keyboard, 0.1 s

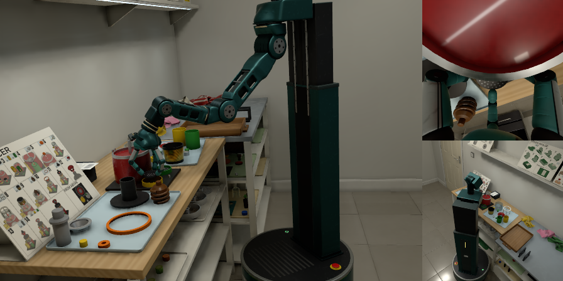R -263 480 1412, -1 100 0, 95 0 32, 54, tips 0 -34 145, 31 18 147, -31 18 146. Base. Camera 1320, -2 26 96, 100 9 0

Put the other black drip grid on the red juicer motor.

> f1 w1 x15 thumb 0 -1 1
